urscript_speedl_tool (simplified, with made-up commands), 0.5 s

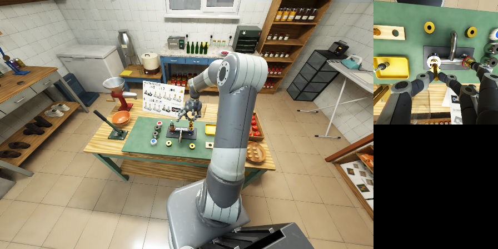R 34 663 632, -7 100 1, -99 -7 11, 6, tips 0 -15 175, 30 98 175, 0 14 177, -30 95 176. Base. Head -19 49. Camera 896, 0 75 66, 100 0 0

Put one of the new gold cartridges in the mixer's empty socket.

speedl(in_tool([0.000, -0.003, 0.022, 0.00, 0.00, 0.00]), a=5)
rq_move(255)
set_thumb([0.000, 0.000, 0.000])
set_index([0.000, -0.006, 0.001])
set_middle([0.000, 0.000, 0.000])
set_ring([0.000, 0.000, 0.000])
set_base([0.000, 0.000, 0.000])
set_head([0.00, 0.00])
